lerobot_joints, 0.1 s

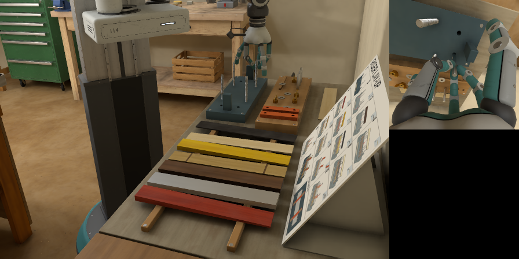R joints -72 39 112 0 29 -20, 206 463 65, 0 0 -100, -4 100 0, 5, tips 0 -9 145, 89 -29 145, 7 9 145, -7 9 145, -89 -29 145. Torso joints 815. Camera 1382 -328 491, -82 37 -44, 43 90 -5
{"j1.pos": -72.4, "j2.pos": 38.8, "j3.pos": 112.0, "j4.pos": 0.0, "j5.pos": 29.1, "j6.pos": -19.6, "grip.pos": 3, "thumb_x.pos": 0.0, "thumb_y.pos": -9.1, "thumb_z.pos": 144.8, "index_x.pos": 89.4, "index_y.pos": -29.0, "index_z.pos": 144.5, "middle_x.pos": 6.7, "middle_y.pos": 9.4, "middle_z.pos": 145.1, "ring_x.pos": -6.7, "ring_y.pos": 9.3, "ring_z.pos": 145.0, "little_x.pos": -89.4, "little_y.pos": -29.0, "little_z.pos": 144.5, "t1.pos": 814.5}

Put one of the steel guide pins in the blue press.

{"j1.pos": -72.4, "j2.pos": 39.6, "j3.pos": 111.9, "j4.pos": 0.0, "j5.pos": 28.4, "j6.pos": -19.6, "grip.pos": 0, "thumb_x.pos": 0.0, "thumb_y.pos": 0.4, "thumb_z.pos": 138.9, "index_x.pos": 89.5, "index_y.pos": -29.1, "index_z.pos": 144.4, "middle_x.pos": 0.8, "middle_y.pos": 1.6, "middle_z.pos": 139.3, "ring_x.pos": -0.7, "ring_y.pos": 1.6, "ring_z.pos": 139.2, "little_x.pos": -89.5, "little_y.pos": -29.1, "little_z.pos": 144.4, "t1.pos": 814.5}
